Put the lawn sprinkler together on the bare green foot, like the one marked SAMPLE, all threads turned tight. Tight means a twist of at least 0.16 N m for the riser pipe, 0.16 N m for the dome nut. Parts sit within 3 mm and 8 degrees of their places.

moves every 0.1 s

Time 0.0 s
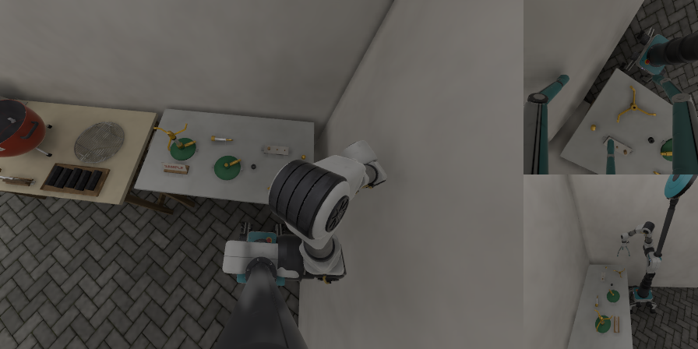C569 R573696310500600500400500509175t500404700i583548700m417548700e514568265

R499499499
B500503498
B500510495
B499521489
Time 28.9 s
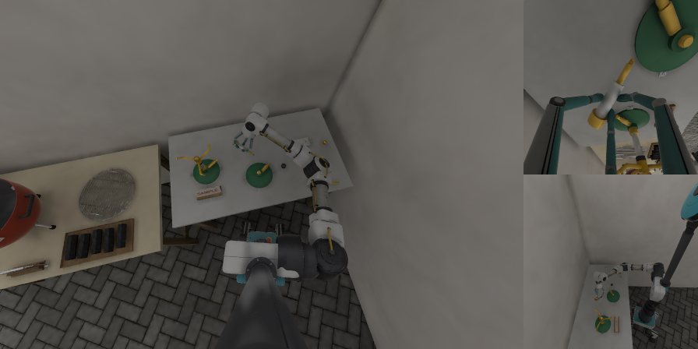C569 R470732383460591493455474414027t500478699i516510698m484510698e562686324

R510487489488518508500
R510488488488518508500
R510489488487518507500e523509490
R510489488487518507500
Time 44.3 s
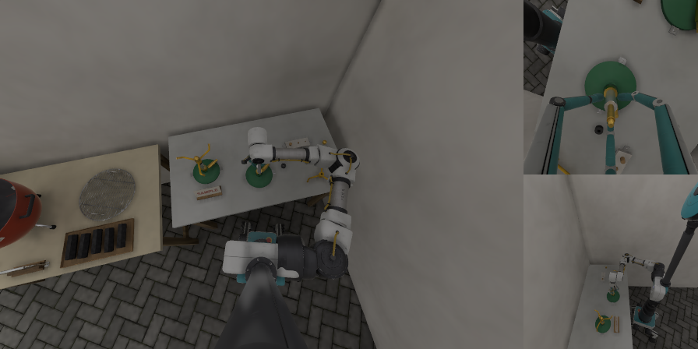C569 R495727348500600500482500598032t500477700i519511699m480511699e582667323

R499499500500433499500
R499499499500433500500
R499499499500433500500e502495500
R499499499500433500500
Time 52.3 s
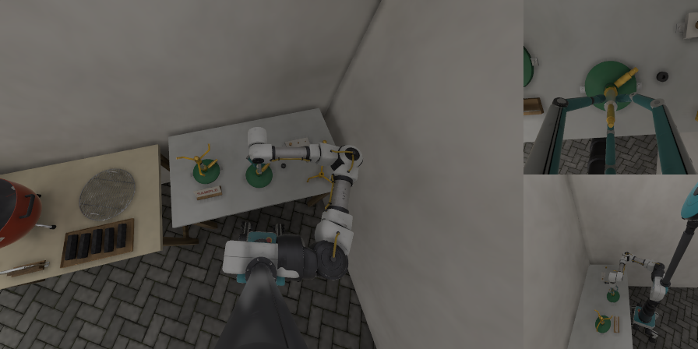C569 R495728348500600500593500464023t500483699i515509699m484509699e583661324

Rm503498500
R499499499500498500500t500499500i501500500m503498500
Rt500504499i495496498m504498499
Rt500509497i490493496m509496497
Rm508496497
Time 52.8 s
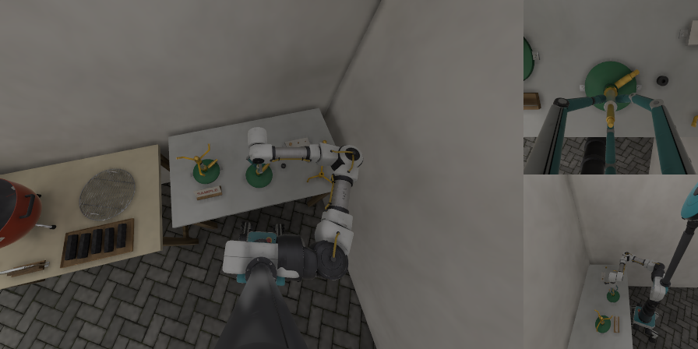C569 R495728348500600500595500468020t500484699i514509699m485508699e583661323

R499499499500504500500
R499499499500523500500t500507498
R499499499500544500500e500498500
R499499499500559500500m507495497
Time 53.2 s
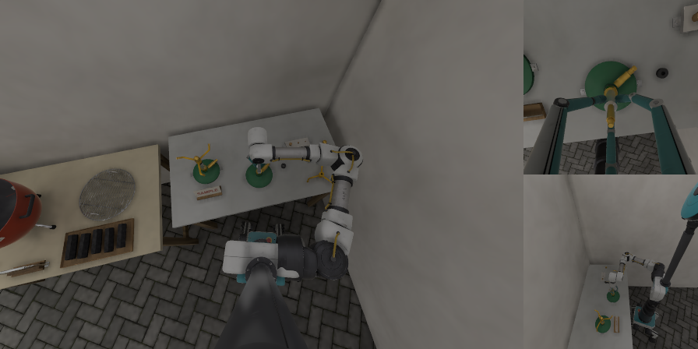C569 R495728348500600500585500447019t500484699i514508699m486509699e583662323

R499499499500565500500
R499499499500566500500
R499499499500567500500i490495497m506494498
R499499499500567500500
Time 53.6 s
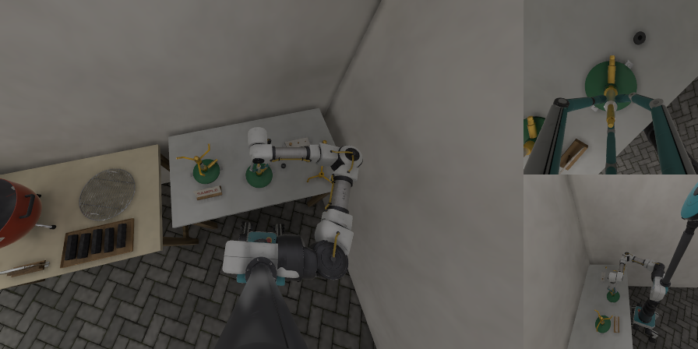C569 R495728348500600500522500403019t500484699i514508699m486509699e583662323

R499499499500567500500
R499499499500566500500e500501500
R499499499500566500500
R499499499500567500500i490495497m506493497
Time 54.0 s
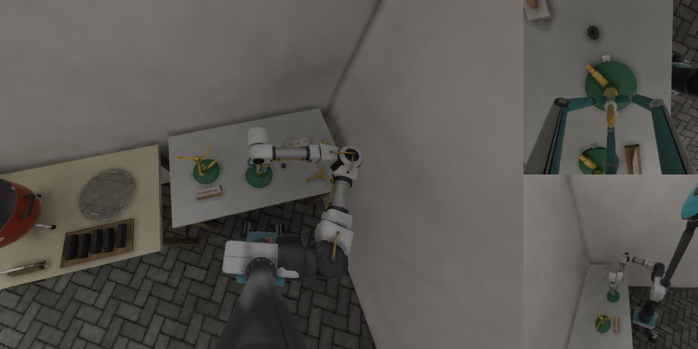C569 R495728348500600500445500416019t500484699i514508699m486509699e583663323

R499499499500567500500
R499499499500567500500
R499499499500567500500
R499499499500567500500e501503499
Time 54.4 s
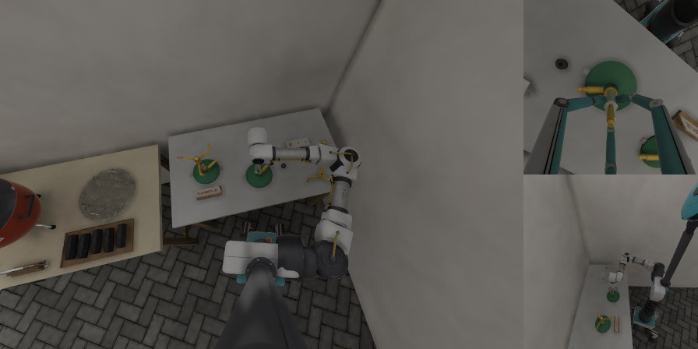C569 R495728348500600500402500482019t500484699i514508699m486508699e583665323

R499499499500567500500
R499499499500567500500
R499499499500567500500
R499499499500567500500e499502500
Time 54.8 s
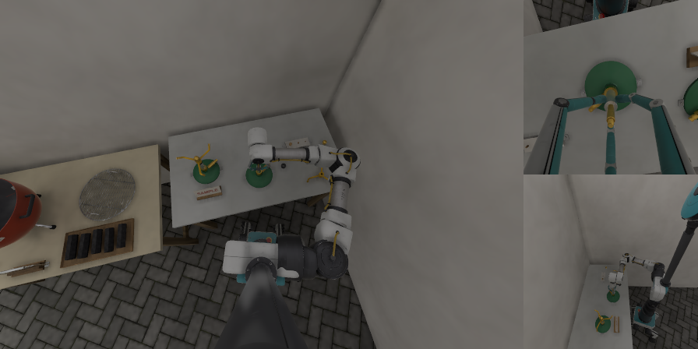C569 R495728348500600500413500550019t500484699i514509699m486508699e582666323

R499499499500567500500
R499499499500567500500
R499499499500567500500
R499499499500566500500
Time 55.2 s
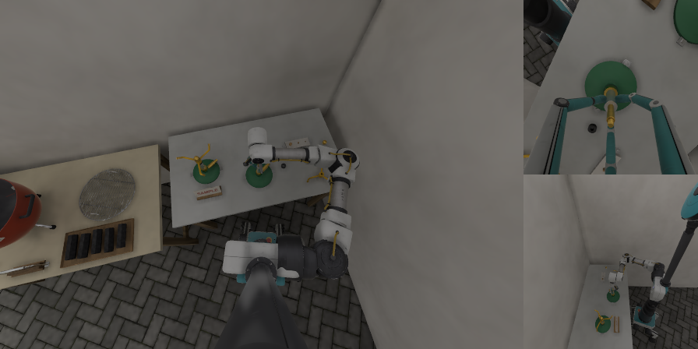C569 R495728348500600500486500599019t500484699i514509699m486508699e582667323

R499499499500566500500
R499499499501567500500e501503499
R499499499501567500500
R499499499500567500500
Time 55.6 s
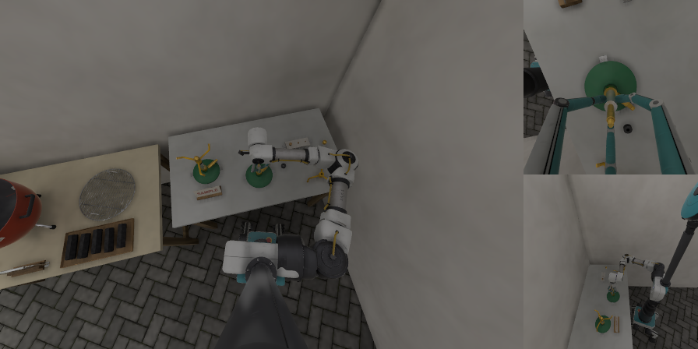C569 R495728348500600500554500584019t500484699i514508699m486508699e582669323

R499499499500563500500t500505498i492497497m504494498
R499499499500545500500t500502499i497499499m501498499
R499499499500521500500t500499500i501500500m500501500
R499499499500486500500t500499500i501501500m499501500
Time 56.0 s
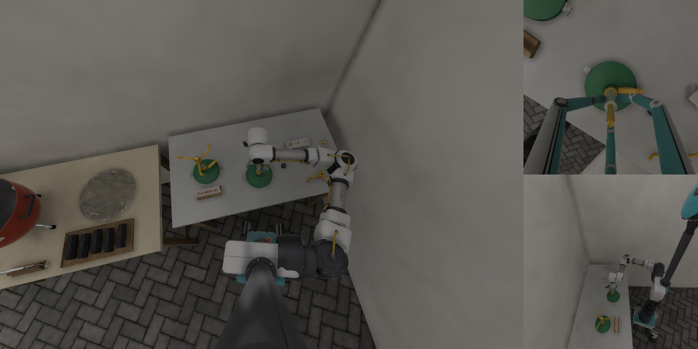C569 R495728348500600500595500532021t500483699i515509699m485509699e582671323

R499499499500459500500t500498500i501501500m498501500
R499499499500441499500t500498500i502501500m498501500e501492501
R499499499500435499500t500497500i503502500m497501500
R499499499500434500500t500497500i504502500m498501500
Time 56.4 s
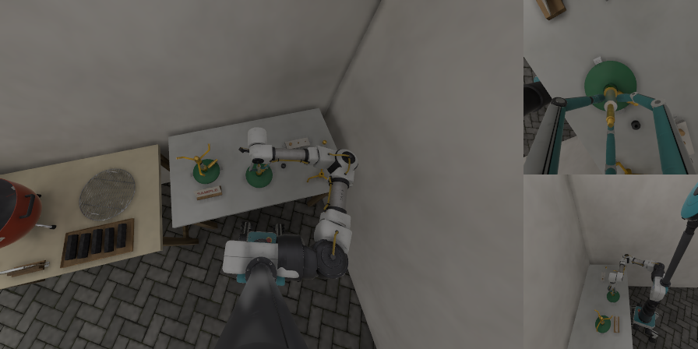C569 R495728348500600500569500572026t500481699i516510699m483510699e582669323

R499499499499434500500t500497500m498501500
R499499499500433500500
R499499499500433500500
R499499499500433500500
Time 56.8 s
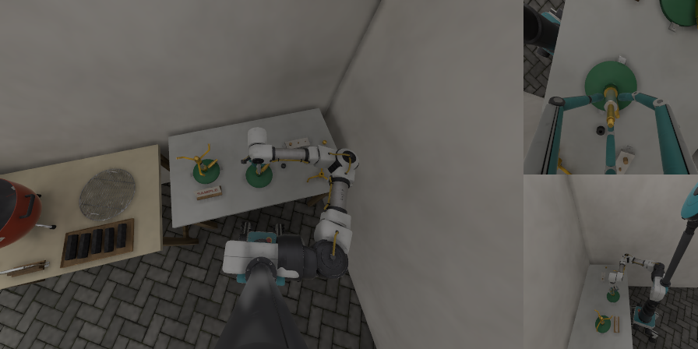C569 R495728348500600500485500599032t500477699i520512699m481511699e582668323

R499499499500434500500e502494500
R499499499500434500500
R499499499500433500500
R499499499500433500500
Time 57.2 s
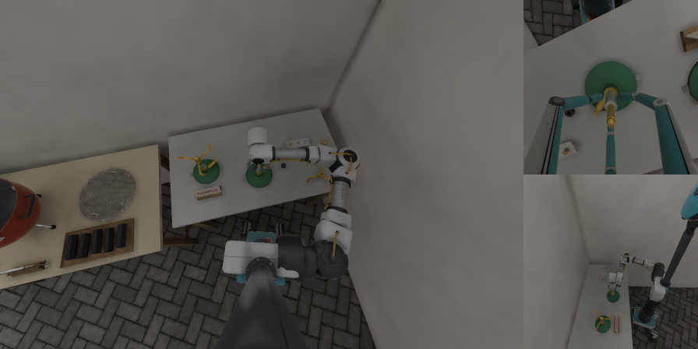C569 R495728348500600500425500566033t500477699i520512699m481511699e582666323

R499499499500433500500
R499499499500434500500
R499499499500434500500
R499500499500433499500e502494500
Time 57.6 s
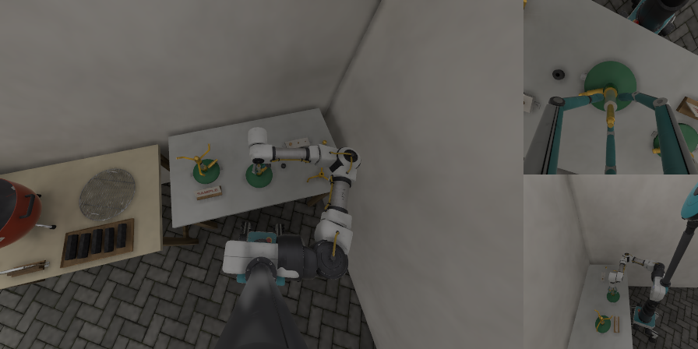C569 R495728348500600500402500482033t500477699i520512699m481511699e582665323

R499500500500433499500
R499499499500433500500
R499499499500434500500
R499499499500434500500
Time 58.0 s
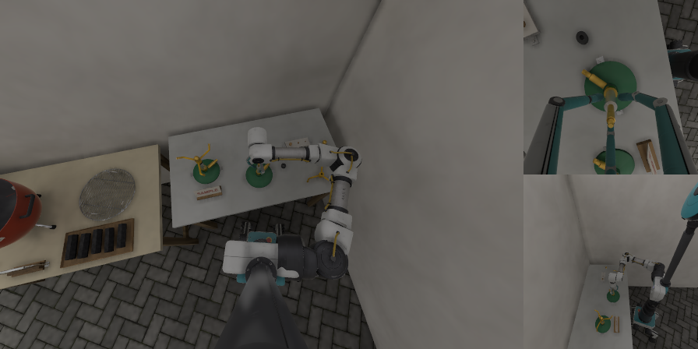C569 R495728348500600500445500416033t500477699i520512699m481511699e583663323

R499499499500433500500
R498499499500433500500
R499499499500433500500e501496500
R499499499500433500500
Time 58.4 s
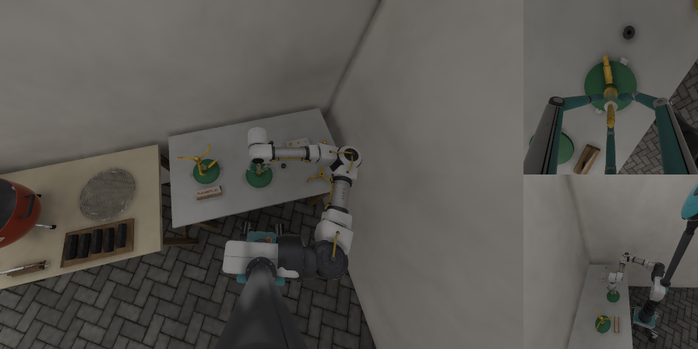C569 R495728348500600500523500403033t500477699i520512699m481511699e582663324

R499499499500433500500t500502500i498498500m502499500
R499499499500434500500t500504500i496497500m503498500
R499499499500437500500m503498500
R499499499500455500500t500504500i496498500m503498500
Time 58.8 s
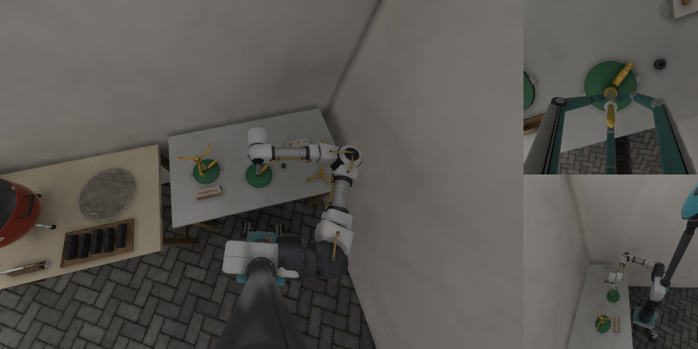C569 R495728348500600500586500448025t500481699i516509699m483509699e582662324

R499499499500476500500t500504500i496498500m503498500
Rt500504500m503498500
R499499499500498500500t500502499i495497498m504498499
Rt500506498i490493496m509496497
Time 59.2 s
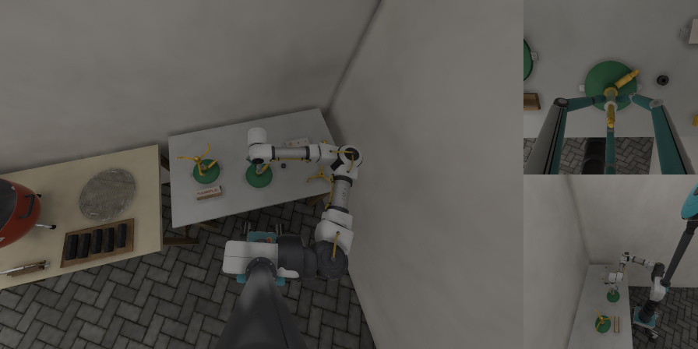C569 R495728348500600500595500467021t500483699i514509700m485508699e582662324

hold
Rt500506498m509496497
R499499499500504500500t500508497i489493496m511495496
R499499499500523500500t500512496i484489493m516492494e503498499
R499499499500544500500i483489492m517491493
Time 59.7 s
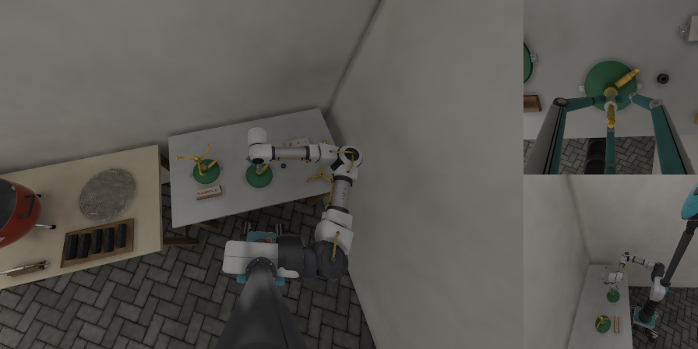C569 R495728348500600500592500460019t500484698i514508699m487508699e582662324

R499499500500559500500i482490493m515491494
R499499500500565500500t500512496i482491493
R499499500501566500500m514490494
R499499500501567499500
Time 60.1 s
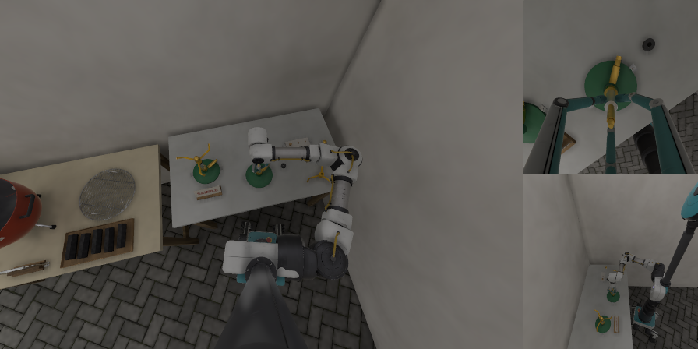C569 R495729348500600500541500409018t500484698i514508699m487508699e583663323

R499499499500567499500e500501500
R499499499500567500500t500512496i481490492m516489493
R500499499500567500500t500511496i482491493m515490494
R500499499500567500500
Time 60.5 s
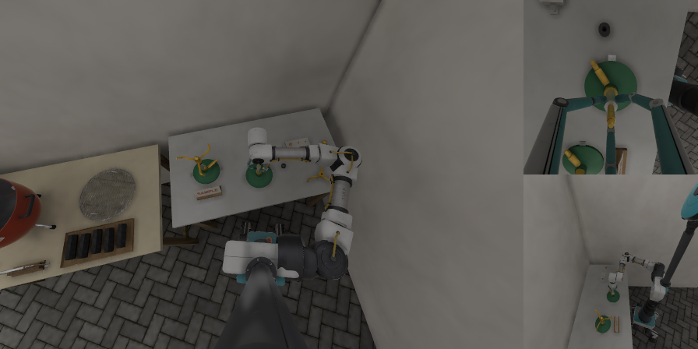C569 R495729348500600500462500407018t500484698i514508699m487508699e583663323

R499499499500567500500
R499499499500566500500t500512496i481490492m516489493
R499499499500566499500t500511497i482491493m515490494e500501500
R499499499500567499500
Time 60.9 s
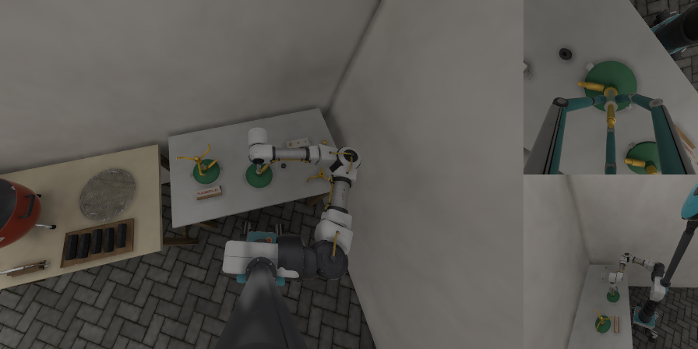C569 R495729348500600500407500463018t500484698i514508699m487508699e582665323

R499499499500567499500
R499499499500567500500
R499499499500567500500
R499499499500567500500
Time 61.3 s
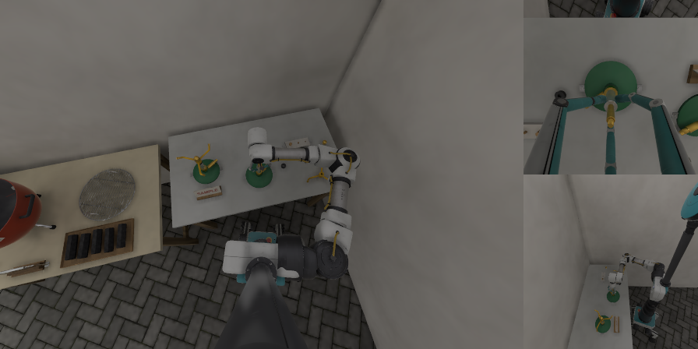C569 R495729348500600500409500541018t500484698i514508699m487508699e582666323

R499499499501567500500e501502499
R499499499501567500500
R499499499500567500500
R499499499500567500500
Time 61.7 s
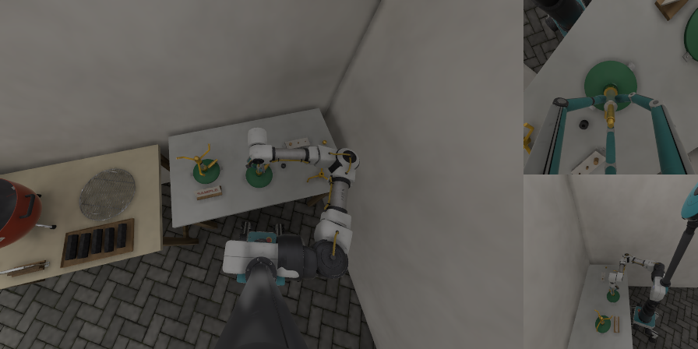C569 R495729348500600500467500594019t500484699i514508699m487507699e582667323

R499499499500566500500
R499499499500566499500
R499499499500567500500e499502500
R499499499500567500500
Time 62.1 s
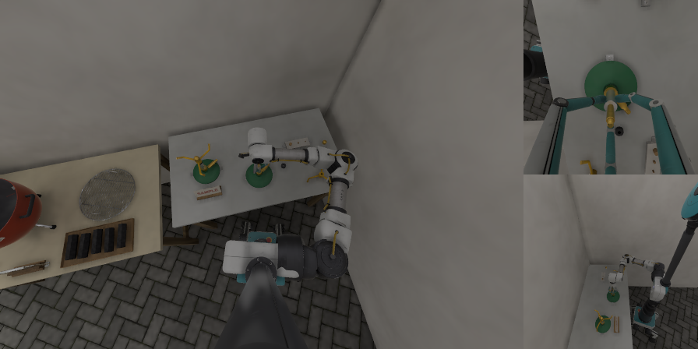C569 R495729348500600500545500589019t500484699i514508699m487507699e582669323

R499499499501567500500
R499499499500563500500t500509497i486494495m511492495
R498499499500545500500t500503499i495498499m504497499
R499499500500521500500t500499500i501500500m499500500
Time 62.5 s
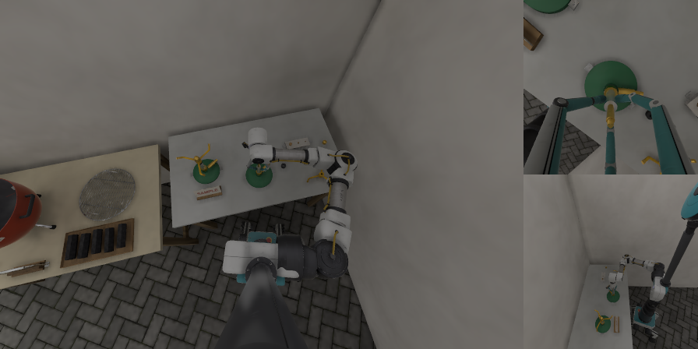C569 R495729348500600500593500536019t500484699i514508699m486508699e582671323

R499499499501487500500t500499500i501500500m499500500
R499499499501460500500t500498500i501501500m499501500
R499499499500442500500t500498500i502501500m499501500
R499499499500436500500t500497500i503501500m498502500
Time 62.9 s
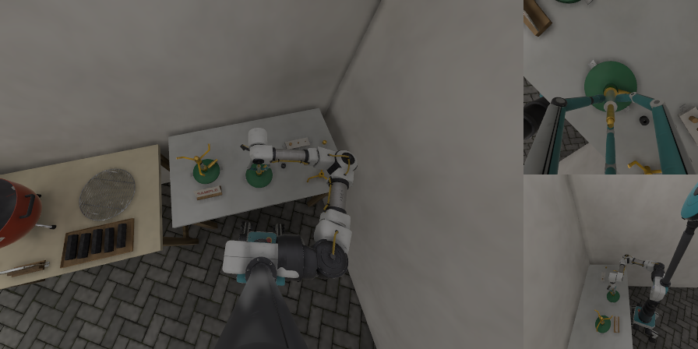C569 R495729348500600500577500564024t500481699i516509699m484509699e582670323

R499499499500435500500i503502500m497501500e503493500
R499499499501435500500t500498500m497502500
R499499499500435500500t500499501i501501500
R499499499500435500500t500499501i501501500
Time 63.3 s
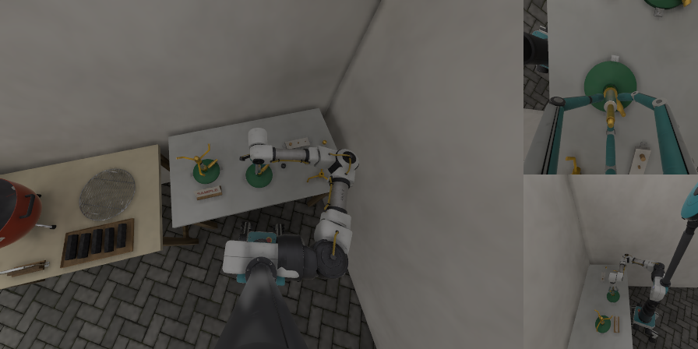C569 R495729348500600500509500600031t500478699i519511699m481511699e582668323

R499499499500435499500
R499499499500434500500
R499499499500434500500e502494500
R499499499500435500500
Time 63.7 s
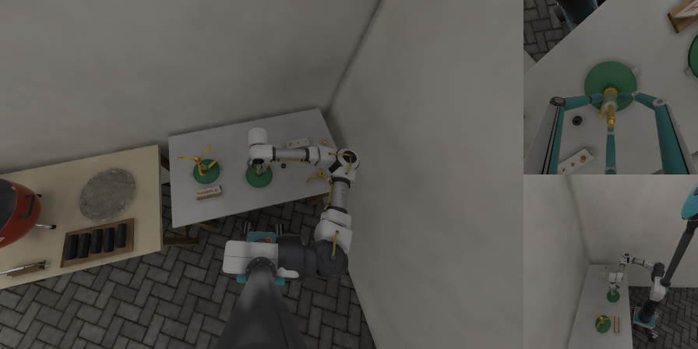C569 R495729348500600500435500576032t500478700i520511700m481511699e582667323

R499499500501435500500
R499499499501435500500
R499499499500435500500
R499499499500435499500
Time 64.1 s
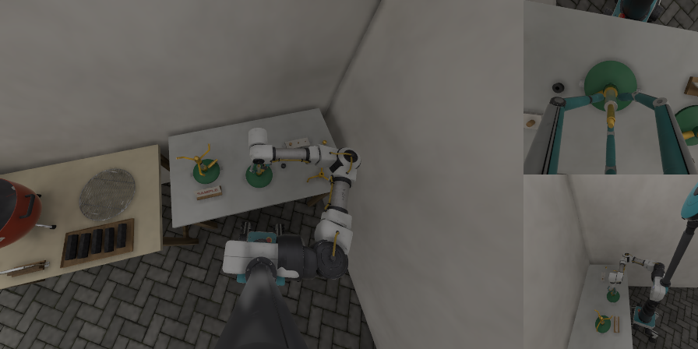C569 R495729348499600500400499508032t500478700i520511700m481511699e583666323

R499499499500435499500e502495500
R499499499501434500500
R499499499500434500500
R499499499500435500500
